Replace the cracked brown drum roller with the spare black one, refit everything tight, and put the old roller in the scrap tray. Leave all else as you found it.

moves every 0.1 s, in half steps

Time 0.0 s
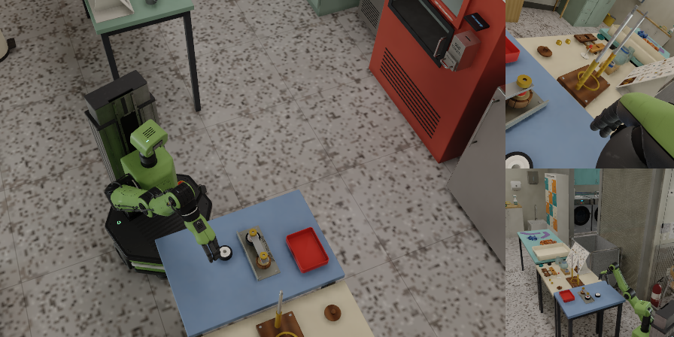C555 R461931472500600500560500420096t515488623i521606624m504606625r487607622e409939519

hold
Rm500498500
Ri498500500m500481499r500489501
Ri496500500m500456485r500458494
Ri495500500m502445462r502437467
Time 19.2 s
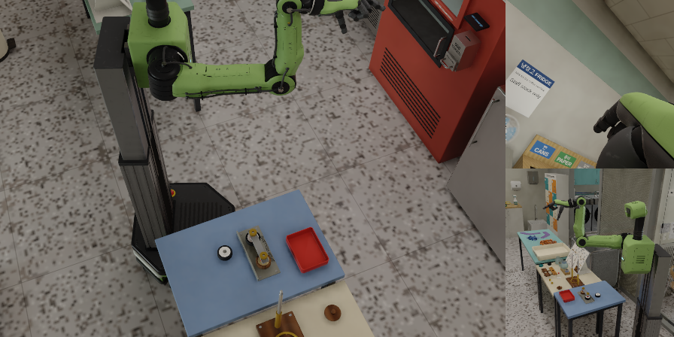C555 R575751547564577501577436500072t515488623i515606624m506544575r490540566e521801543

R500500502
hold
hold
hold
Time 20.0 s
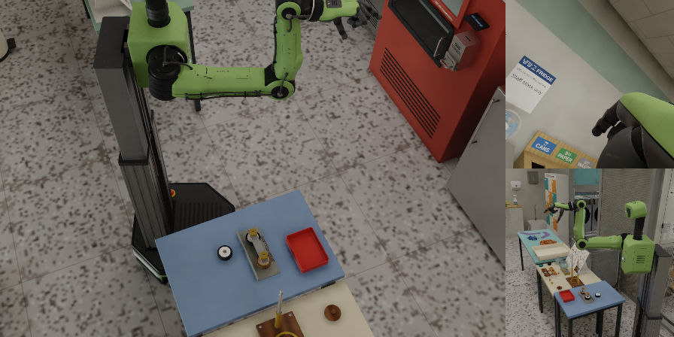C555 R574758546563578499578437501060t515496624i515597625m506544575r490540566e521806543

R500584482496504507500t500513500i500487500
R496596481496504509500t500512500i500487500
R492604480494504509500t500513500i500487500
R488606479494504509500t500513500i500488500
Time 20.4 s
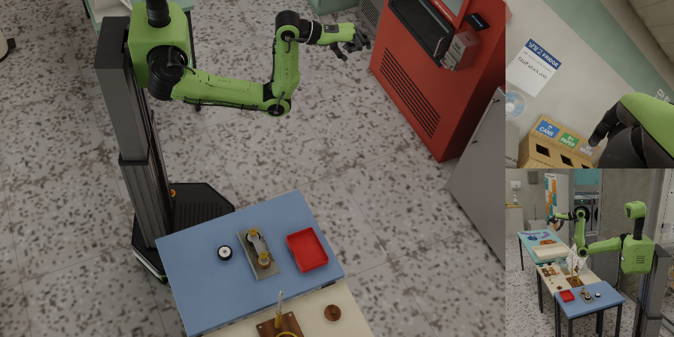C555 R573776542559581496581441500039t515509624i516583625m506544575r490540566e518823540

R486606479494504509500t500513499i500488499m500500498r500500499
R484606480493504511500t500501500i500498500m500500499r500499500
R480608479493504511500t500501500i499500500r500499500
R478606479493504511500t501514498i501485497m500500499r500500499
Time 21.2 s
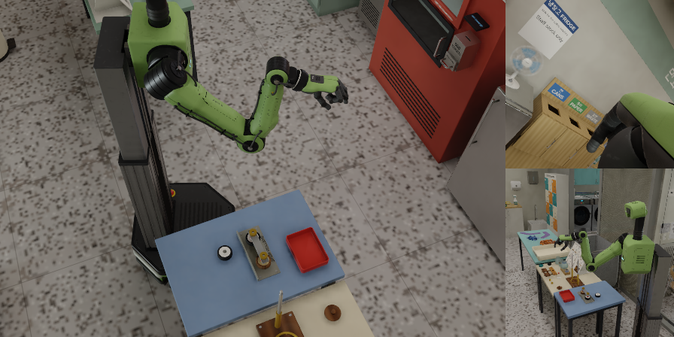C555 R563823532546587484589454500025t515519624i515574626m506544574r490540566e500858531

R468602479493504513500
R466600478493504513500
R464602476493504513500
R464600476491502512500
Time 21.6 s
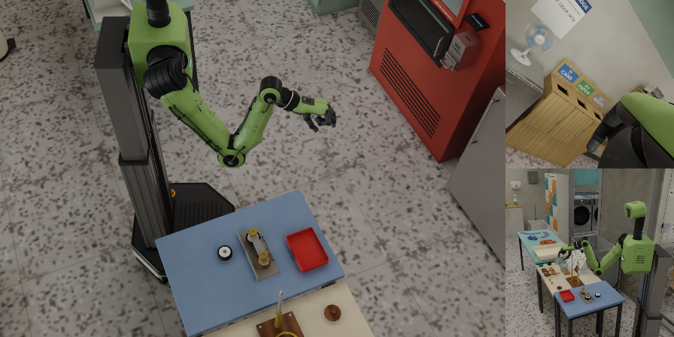C555 R557841528538590479592461500025t515519624i515575626m506544574r490540566e484871526

R462600475491502512500
R461600475492502510500
R461600475493502511500
R461598475493500513500
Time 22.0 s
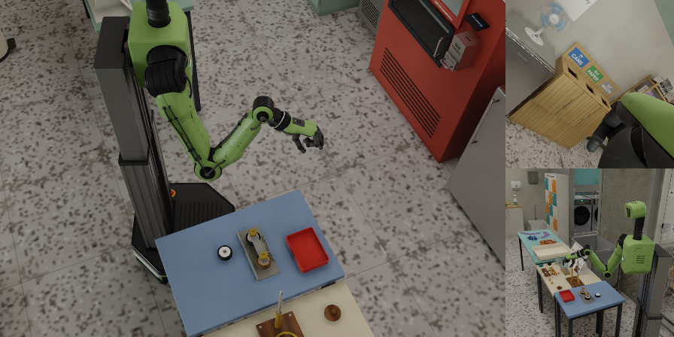C555 R549862522531591473595468501026t515519624i515575626m506544574r490540566e464880519

R459598474493500513500
R457598472493500513500
R457598472493500511500
R455596472495498511500
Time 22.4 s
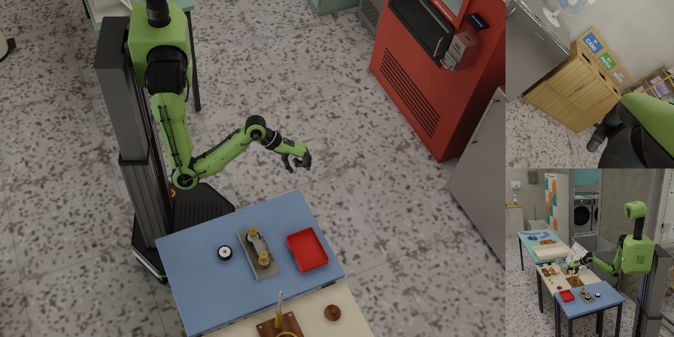C555 R538885516522592469597478503026t515519624i515575626m506544574r490540566e445882512

R453596471495498511500
R452592469495498511500
R450592466496498509500
R448590466498498510500
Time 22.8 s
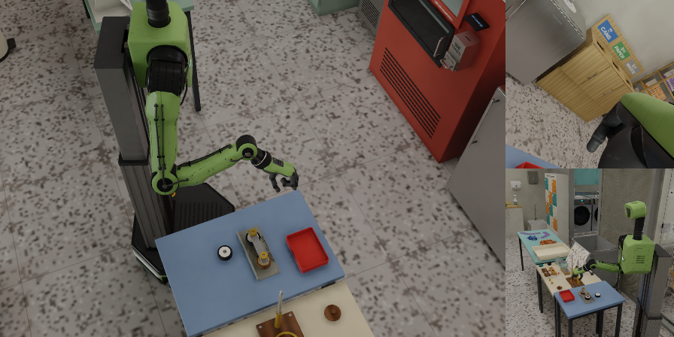C555 R528905509515593466599485505026t515519624i515575626m506544574r490540566e429879506

R444588465498498510500
R442584465498498510500
R439582462498498510500
R435580461500498510500
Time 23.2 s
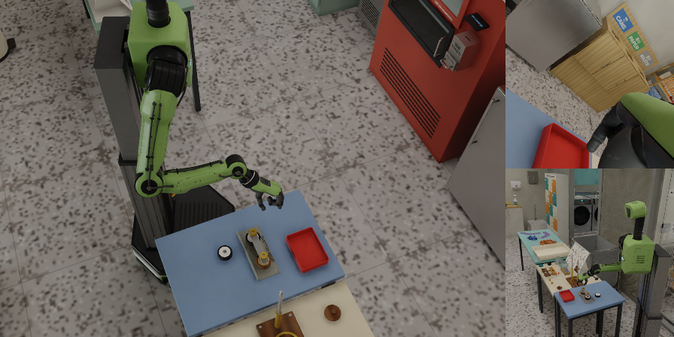C555 R515923501509593465600493507026t515519624i515575626m506544574r490540566e417874499

R433576459500498508500
R439564462500498508500
R446552467501498506500
R455542472501498506500
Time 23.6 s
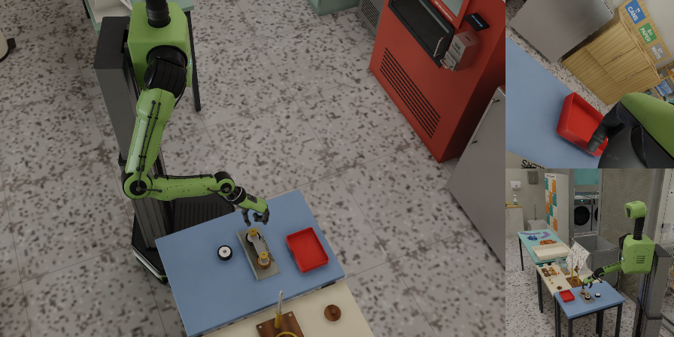C555 R503935494505594466600498508026t515519624i515575626m506544574r490540566e409868494

R461536475
R475522484
R489508495500500502500
hold
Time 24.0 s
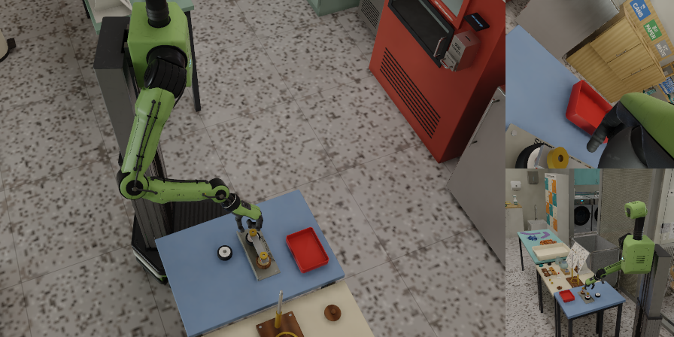C555 R498939491503594466600500509026t515519624i515575626m506544574r490540566e406865492

hold
hold
hold
R508508508506510499500t500504500i500496500
R513518515513520499500t500509499i500491499m500500498r500500498
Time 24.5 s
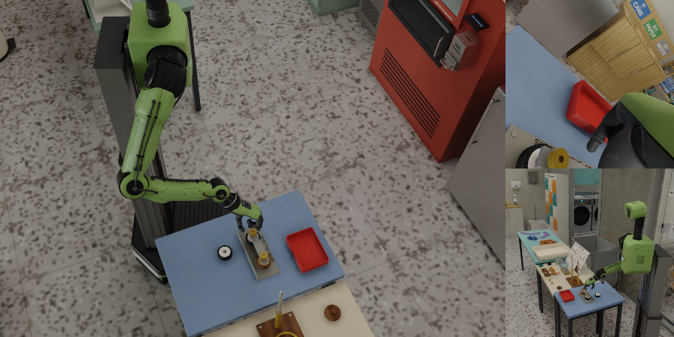C555 R499940491502594467600500506025t515519624i515574626m506544574r490540566e406866494

R511530513515526499500t500501500i500499500m500499500r500500499
R507536506512522501500r500500501
R504538501508512500500m500500501r500500501
R500534500
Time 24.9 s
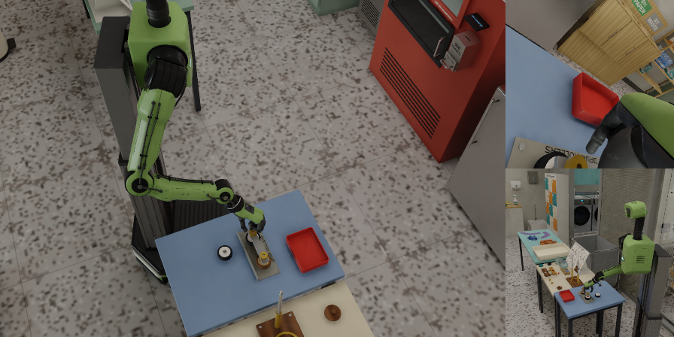C555 R501947493498597476600500492022t515521624i516573626m506543574r490540566e409872500

R498520500
hold
hold
R489500502500498500500t500503500i500497500
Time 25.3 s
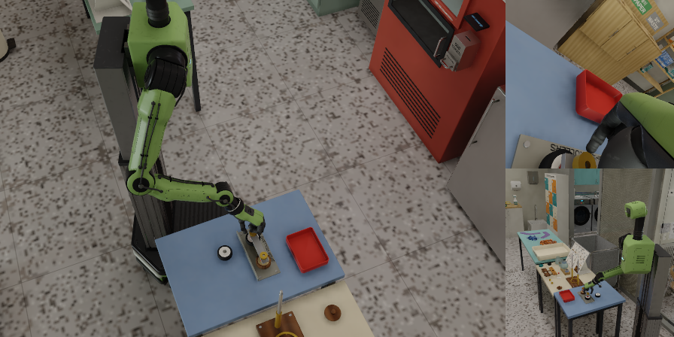C555 R500949493498597476600500492022t515521624i515573626m506543574r490540566e410873501

R478500505502498500500t500505500i500495499
R475500521504498501500t500503500i500497500
R486500536504498501500t500504499i500492498m500500499r500500499
R522500530t501509498i502483497m500500497r500500497
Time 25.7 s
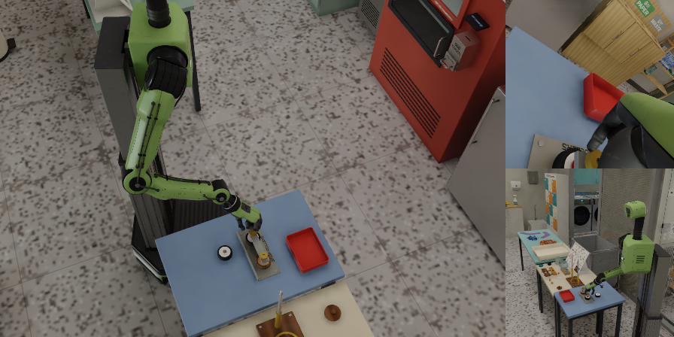C555 R498950498498598478600500494017t515526624i515572625m506543574r490540566e407872502

R557500509496502499500t501514496i502478495m500500497
R547498482494504501500t501513497m500500497r500500497
R511500461t499491502i499509502m500500502r500500502
R496500446494502501500t497486504m500500502r500500503
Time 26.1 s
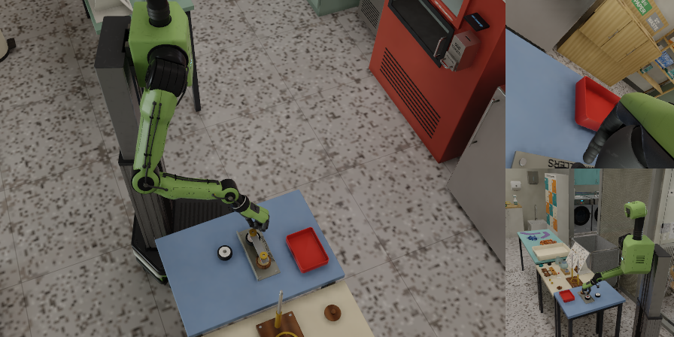C555 R505949495499597476600499492001t527536621i516562624m506543572r490540564e413875504

R490504443494502501500t491482504
R457508454498500502500t486481504m500500502
R425512471503496503500t479481504
R435514496t472479504
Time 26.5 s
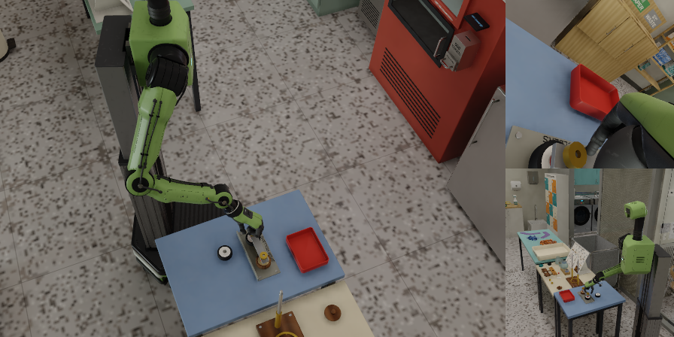C555 R497949489498597476600500491023t521518625i515570625m506543574r490540566e409870497

R484506527504496499500t480495500
R504498554504496499500t496506499
R506496565504496501500t502509499
R530498548500498502500t505507500i502489500
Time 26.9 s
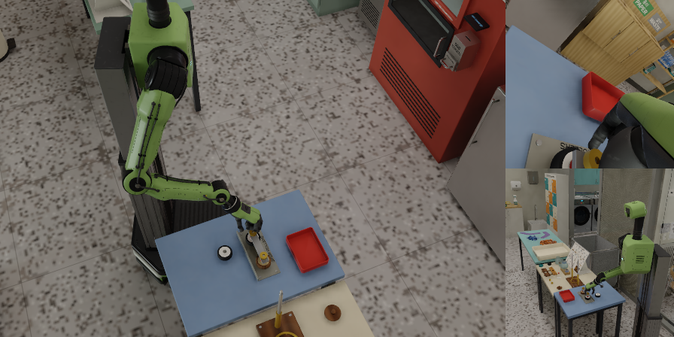C555 R498949498498598478600500493022t513522624i515574626m506543574r490540566e407872502

R556498515496500501500i502488499
R542500479496502499500i500497500
R506504456496502501500i500501500
R495502448494502501500
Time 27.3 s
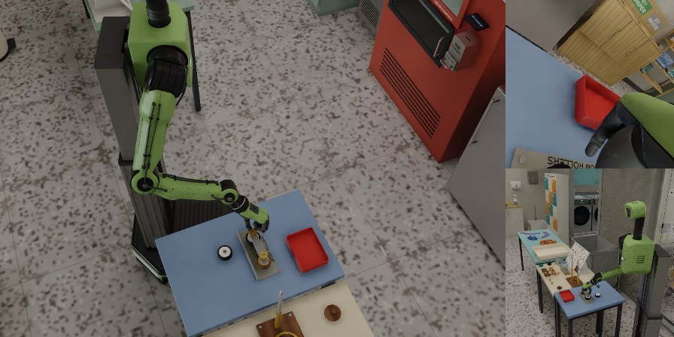C555 R505949495498597476600500492020t522521625i515568625m506543574r490540566e413875503

R495502448494502501500
R473502465498500498500t492507499
R443500489504498499500t495507498
R455500519506496499500t499502499
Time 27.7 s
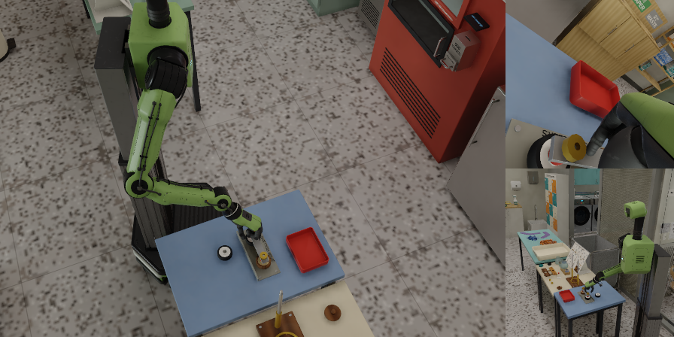C555 R497949488498597475600500492017t513525624i516570626m506543575r490540566e409870497

R490498543504496499500t501500500
R504498556504498499500
R503498558506498499500
R527500537502500500500i502489499
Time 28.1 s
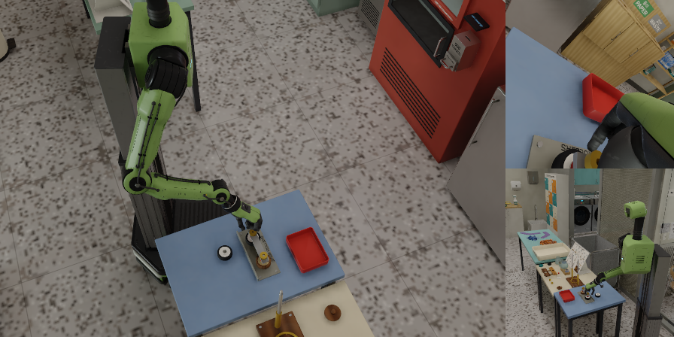C555 R498949498499598479600500493019t515524624i515573626m506543574r490540566e407872502

R555500510496502501500t500499500i501490498
R543500481494502501500i500498499
R509502459494502501500i499501500
R497500448494502501500
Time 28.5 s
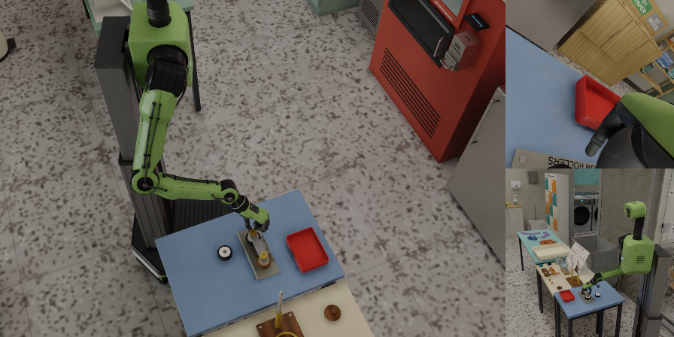C555 R504949494498597475600500492022t522519625i515569625m506543574r490540566e413875503

R496502446494504501500t494503500
R471502463498500500500t493507499
R443500489504496499500t495508499
R454500521506496499500t499502500
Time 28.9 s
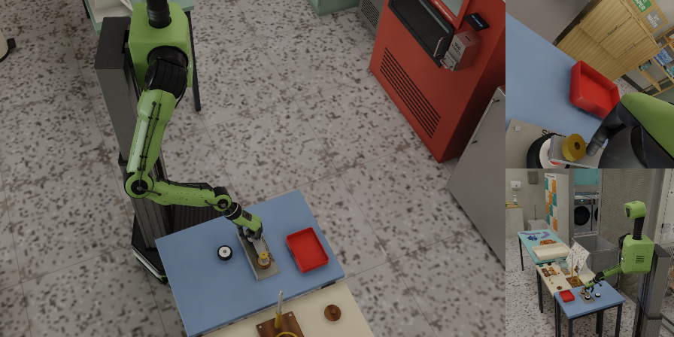C555 R497949488498597475600500492017t513525624i515570625m506543574r490540566e409870497

R490498543504498499500t501500500
R504498554506498499500
R503498558506496499500i502493499
R526500539500498500500i503489499
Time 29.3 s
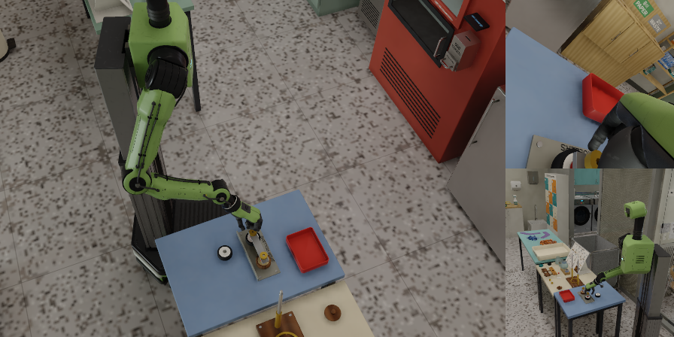C555 R498949498499598479600500494019t515524624i515573625m506543574r490540566e406872502

R555500510496502501500i502489499
R543500481494504501500i500498500
R509502459i499501500
R497500448494502501500
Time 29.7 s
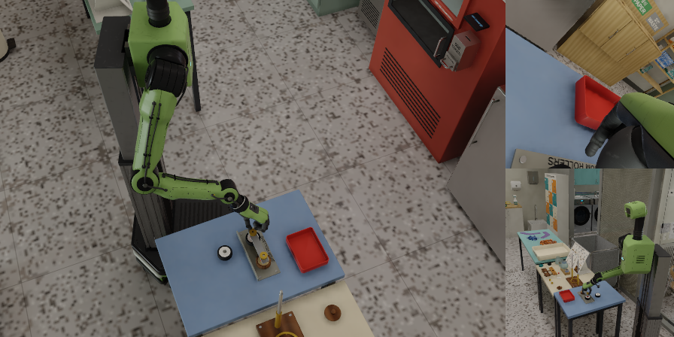C555 R505949495498597476600500492019t521522624i516568625m506543574r490540566e413875503

R496502446494502501500
R471504463498500500500
R443502489504496499500t495507499
R456500521506496499500t499502500
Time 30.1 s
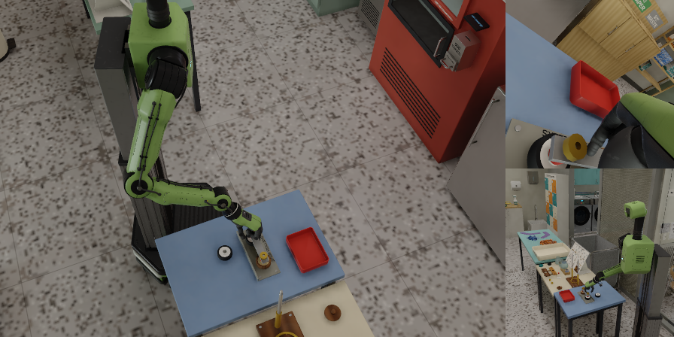C555 R497949488498597475600500492017t514524624i515569625m506543575r490540566e409870497

R491496541504498499500
R504496554504498499500t501499500
R502498558506496499500t501499500
R526500539502498500500i502489499
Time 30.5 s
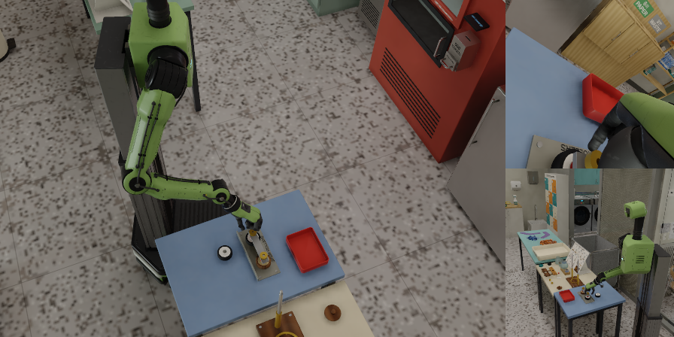C555 R498949498499598479600500494019t515524624i515573625m506543574r490540566e406872502

R557500511496502501500i502489499
R544500479494504501500i500498500
R509502459496504501500
R495500448494502501500i499502500
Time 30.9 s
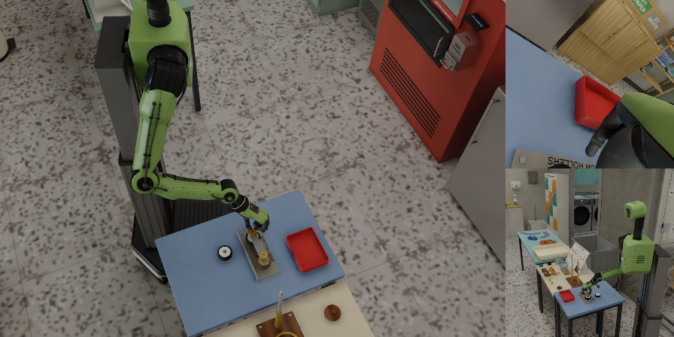C555 R504949494498597475600500491021t522520625i515569625m506543574r490540566e413875503

R496502446494502501500
R471502463498500500500t493507499i500501500
R443502489504496499500t496507499
R456500521506496499500t499502500
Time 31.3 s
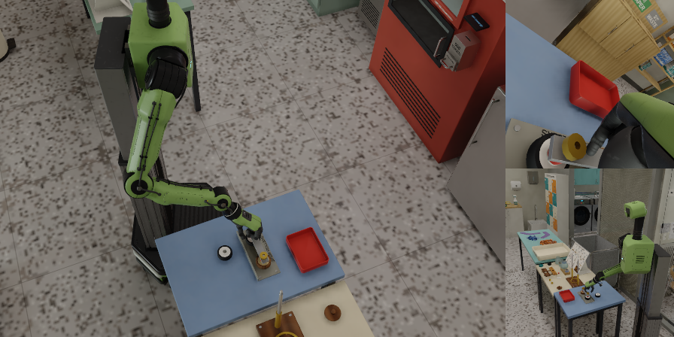C555 R496949488498597475600500492017t514525624i515570625m506543575r490540566e409869497

R492496543504498499500t501500500
R504496554504498499500
R502498558506496499500i502493499
R526500539502498500500i502489499
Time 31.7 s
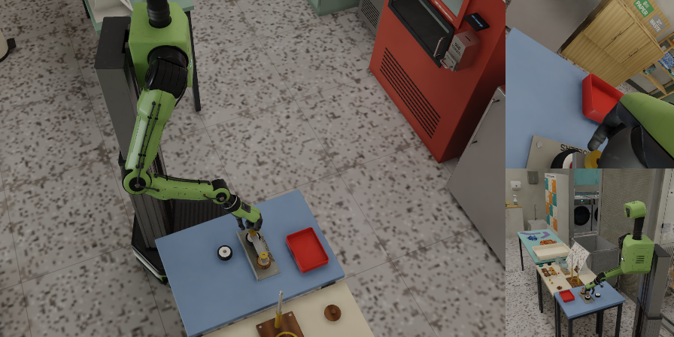C555 R498949498499598479600500494019t515524624i515573625m506543574r490540566e406871502

R555500510496502501500i501489499
R544500479494502501500i500498500
R509502459496502501500i500501500
R497502448494504501500
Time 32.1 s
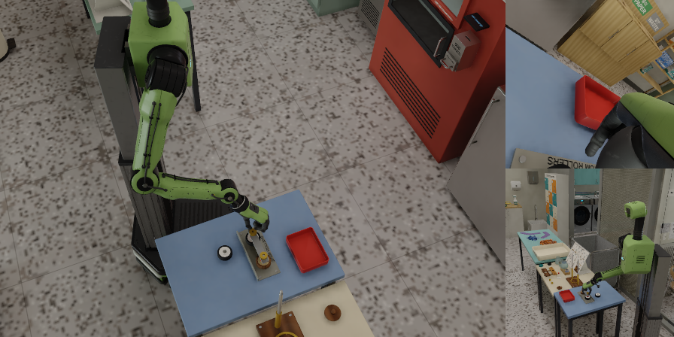C555 R504948494498597475600500491021t522520624i515569625m506543574r490540566e412875503

R496502446494504501500t493502500
R471502463498500498500
R443500489504496499500t495507499
R456500521506496499500t499502500
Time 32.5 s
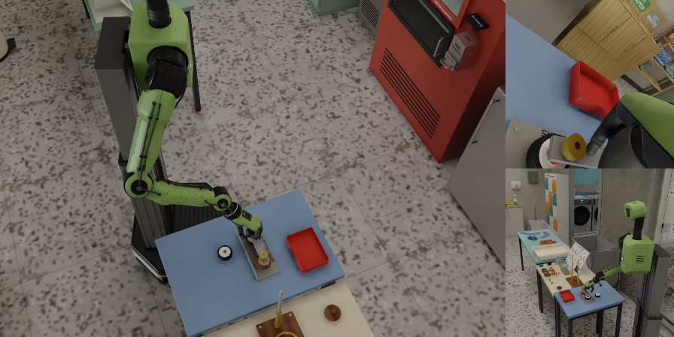C555 R498949488498597475600500491018t514524624i515569625m506543575r490540566e409869497

R495498540504498499500t501500500
R521498533
R527498518500500500500
R517500508498500502500i501493500
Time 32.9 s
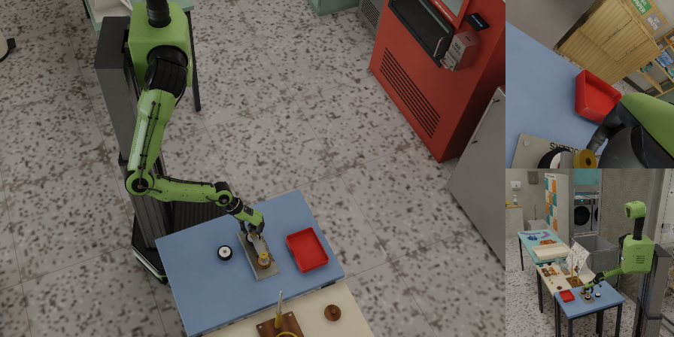C555 R500949493498597476600500492018t515524624i515571625m506543574r490540566e409872500

R506500501
Ri500499500
Ri500501500
R498500502
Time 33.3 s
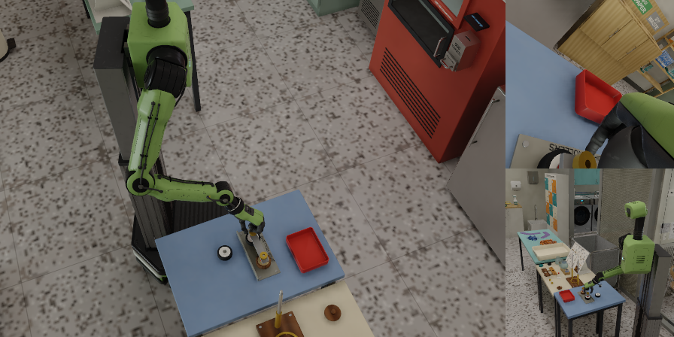C555 R500949493498597476600500492018t515524624i515570626m506543574r490540566e410872501

R489500502
R478498505502498498500
R475500521504498499500
R485500538506498499500i500494499
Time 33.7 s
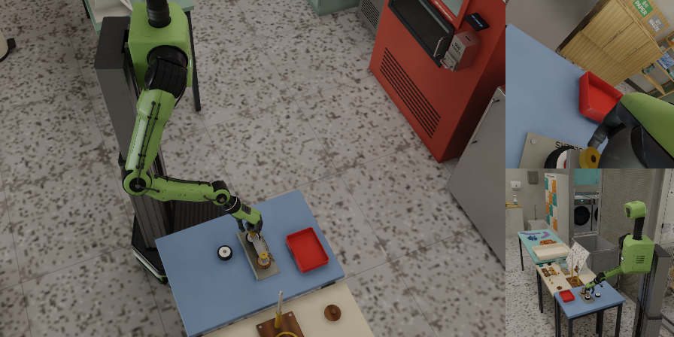C555 R497949496499598478600500493022t515524624i514578626m506543574r490540566e407871500

R524502532502500500500i501490498
R557500509496502501500i501490498
R548500480494504501500i500498500
R511500459496504501500i500501501
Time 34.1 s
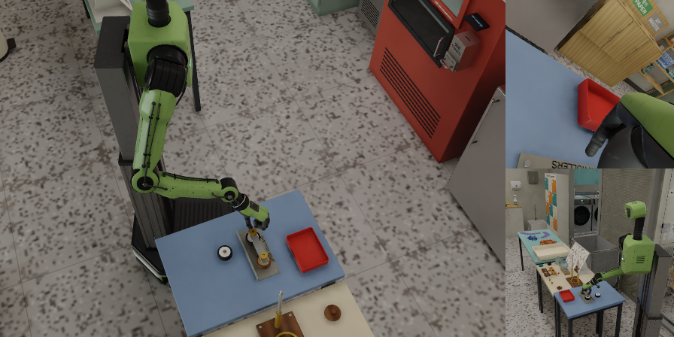C555 R505949497498597476600500492017t516523624i515568625m506543574r490540566e413875504

R495500448494502501500
R494502445494502501500
R471502463498500500500t493506500
R445500490504496499500t495507499
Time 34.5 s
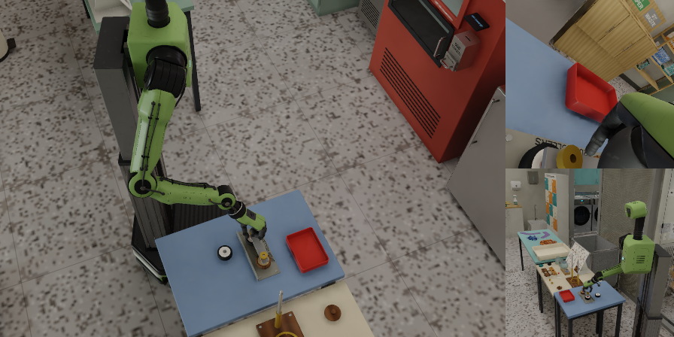C555 R502949488497596474600500490019t516522625i515570626m506543574r490540566e412872498

R456500521506496499500t498502500
R490498543504498499500t499500500
R504498554504498499500t501499500
R502498558506496499500i502493499
